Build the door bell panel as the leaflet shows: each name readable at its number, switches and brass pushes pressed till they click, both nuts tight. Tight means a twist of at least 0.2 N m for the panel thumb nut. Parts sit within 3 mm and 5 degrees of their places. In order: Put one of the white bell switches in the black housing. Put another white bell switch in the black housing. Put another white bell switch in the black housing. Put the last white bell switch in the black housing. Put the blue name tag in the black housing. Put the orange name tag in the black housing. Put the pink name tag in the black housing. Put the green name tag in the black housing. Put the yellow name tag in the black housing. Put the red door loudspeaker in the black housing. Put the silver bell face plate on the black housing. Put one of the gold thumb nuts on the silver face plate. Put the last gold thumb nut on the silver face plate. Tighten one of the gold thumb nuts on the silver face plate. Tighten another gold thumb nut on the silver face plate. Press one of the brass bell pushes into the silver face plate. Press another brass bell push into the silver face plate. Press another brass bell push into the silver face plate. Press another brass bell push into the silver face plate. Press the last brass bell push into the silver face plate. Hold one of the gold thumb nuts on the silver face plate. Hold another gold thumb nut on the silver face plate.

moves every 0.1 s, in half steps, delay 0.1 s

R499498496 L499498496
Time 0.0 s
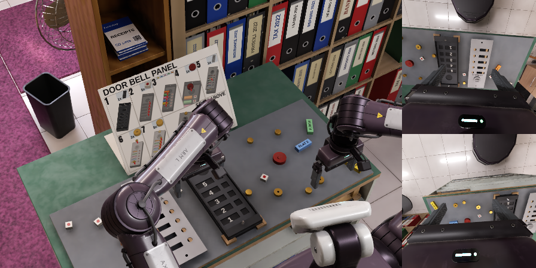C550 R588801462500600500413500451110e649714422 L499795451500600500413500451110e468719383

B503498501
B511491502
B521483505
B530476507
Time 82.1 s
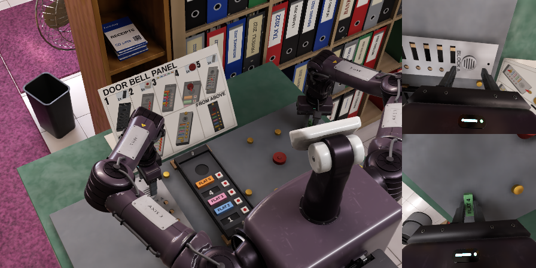C550 R593857555500600501400500503019e631758497 L461842484500600500449500586060e452744415

R499460496
R491448490500496500500
R483446482500488498500
R467458469500476498500
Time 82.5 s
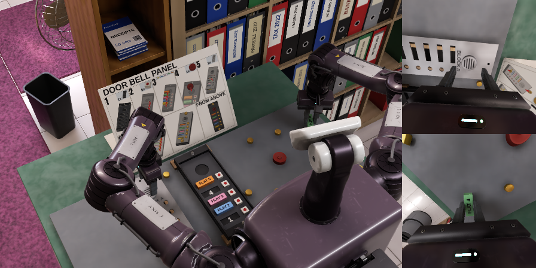C550 R591846552500600501400500497019e634754496 L461842483500600500449500586060e452744415

R450472455500464500500e489484505 Le506504507
R432486443500452500500e479486505
R422494435500444500500
R416498428500440500500
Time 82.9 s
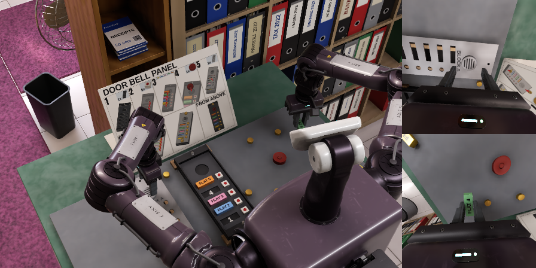C550 R575844540500600501409500459019e632751496 L461842483500600500449500586060e452744415

R411498425500436500500e450488515
R409500424500434500500e438478518
R409498424500434500500e434484517
R411498423498436500500e434494515
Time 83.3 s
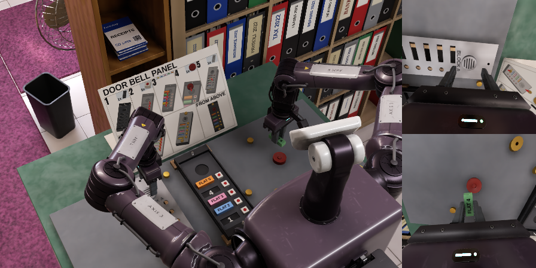C550 R557844526500600501436501424019e622748500 L461842483500600500449500586060e452744415

R411498423498436500500e427496512
R411498423500434500500e416498509
R409498424500434500500e415494505
R409498424500436500500e407492499
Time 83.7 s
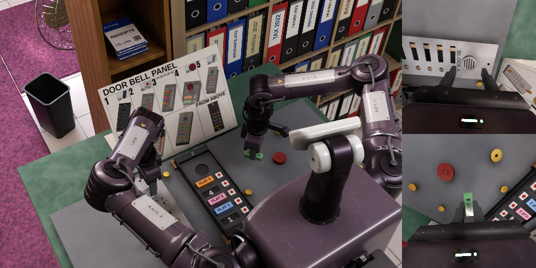C550 R537844509500600500481500402019e605746502 L461842484500600500449500586060e452744415

R411498425500436500500
R414500429500438500500
R421504431500442500500
R432508443500450502500
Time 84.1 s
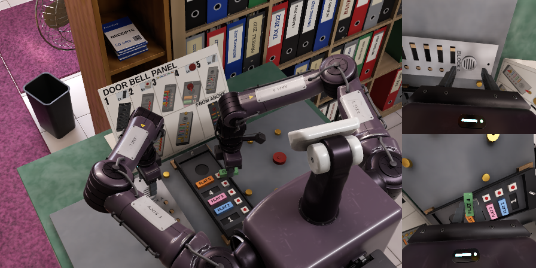C550 R518844494501600500528500404019e585746499 L460842483500600500449500586060e452744415

R445514454500460502500
R463516468500472500500
R479516481500484500500e468502487
R492508492500492502500e484500494
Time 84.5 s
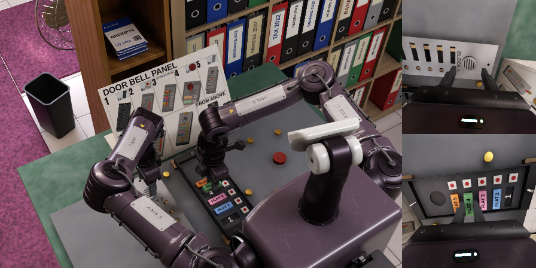C550 R508849486501600501550500414019e574747495 L460842483500600500449500586060e452744415

R501500496
hold
R504500499
hold
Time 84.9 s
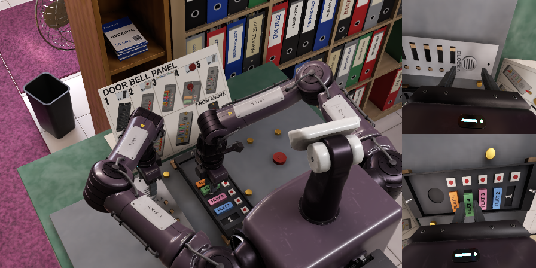C550 R508848486500600501551501414019e574747496 L460842483500600500449500586060e452744415

hold
R504498499
R504500501
hold
hold
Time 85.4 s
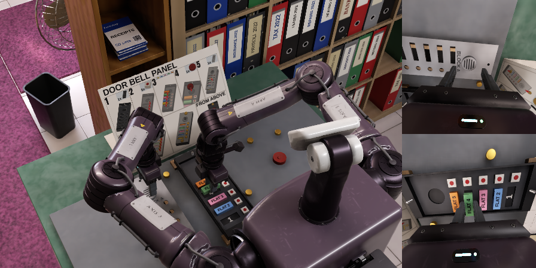C550 R508849486500600501551501414019e575747496 L460842483500600500449500586060e452744415

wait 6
R504508499
R504516499
R503518497
R502514500
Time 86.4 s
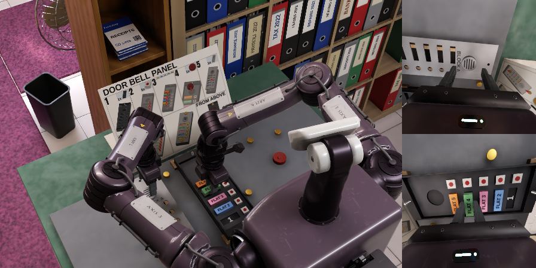C550 R508851486500600501551501414019e574749496 L460842483500600500449500586060e452744415

R502508501
R503502503
R500502502500502500500
R498502499
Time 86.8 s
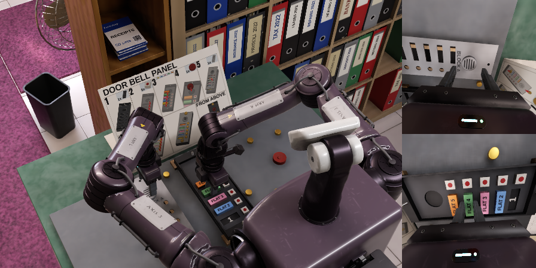C550 R508853487500600500551500414019e574750496 L460842483500600500449500586060e452744415

R499502496
R502502493
R505502497
R508502498
